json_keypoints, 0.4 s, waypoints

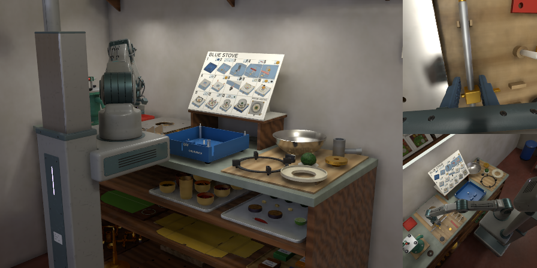R 508 475 26, -14 -1 -99, -99 0 14, 30. Base. Camera -882 -1181 508, 73 64 -23, 65 -76 0
{"arm": {"points": [525.4, 476.2, 145.1, 533.0, 475.5, 22.7, 483.2, 475.4, 30.0]}, "base": [0.0, 0.0, 0.000]}

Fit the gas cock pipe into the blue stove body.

{"arm": {"points": [525.7, 476.1, 145.2, 518.5, 475.5, 25.0, 498.4, 475.5, 27.9]}, "base": [-0.1, 0.0, 0.000]}
